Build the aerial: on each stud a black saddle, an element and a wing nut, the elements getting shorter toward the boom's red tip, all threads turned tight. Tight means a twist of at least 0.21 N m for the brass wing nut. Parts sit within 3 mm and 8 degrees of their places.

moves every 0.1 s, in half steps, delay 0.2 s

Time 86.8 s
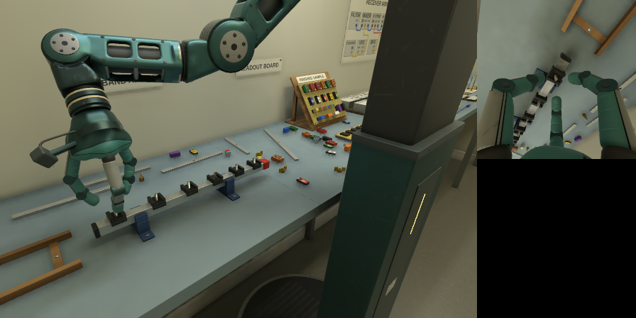C526 R444566349498600501434498575044t500470653i526515652m473516652e495506386

hold
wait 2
Rt500497501i503502501m498501501
Rt500484504i514508504m487507504
Rt500469504i530517504m471517504
Rt500455500i539523500m461523500
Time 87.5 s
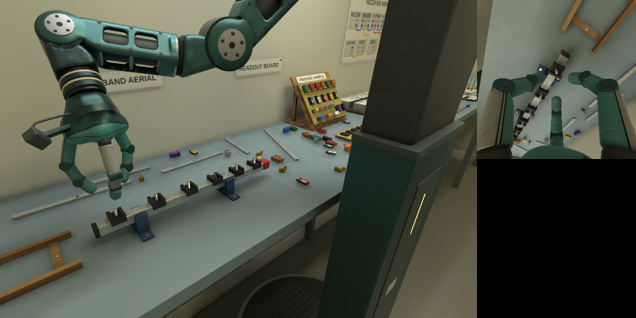C526 R444561349500600500434500575045t500469653i526515652m473516652e494506386

Rt500463496i533519496m467519496
Rt500478495
hold
hold
hold
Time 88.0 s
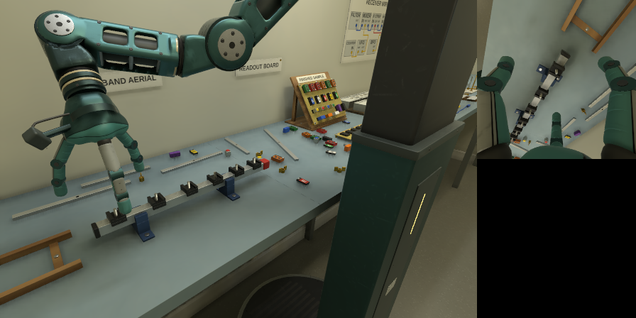C526 R444561349500600500434500575146t500418653i570541654m430541654e494506386

hold
R503502508500506500500t500511500i495497500m505497500
R506502516500514500500t500513500i490494500m509495500
R509506524500518500500t500511500i490494500m510494500
R509506528500520500500t500507500i491495500m509495500
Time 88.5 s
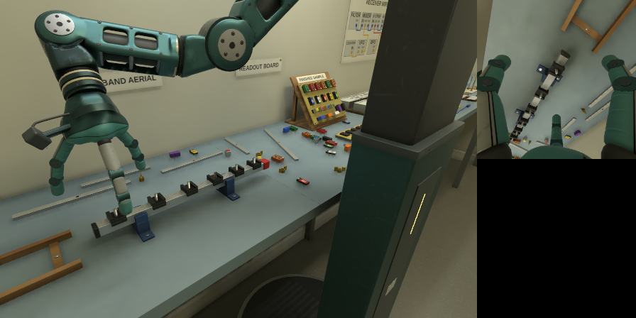C526 R444561349500600500435500576147t500419653i571541653m429541653e494506386

R512508536501524498500t500505500i491495500m509495500
R513510543500530500500t500504500i490495500m509495500
R515512549500534500500t500505500i491495500m509495500
R516514551500538500500t500507500i491495500m509495500
R519514555500540500500t500508500i490494500m510494500
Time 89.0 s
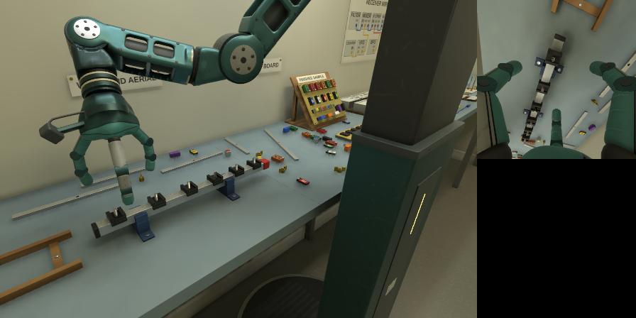C526 R447563357500600500452500588113t500433653i555532653m444532653e501513392

R520514558500542500500t500508500i490494500m510494500
R519514559500542500500t500508499i490494497m510494498
R517514559500542500500t500508500i490494492m510494493
R518514557500540500500t500508500i490494488m510494488
R520514558500540500500t500510498i489494487m511494486
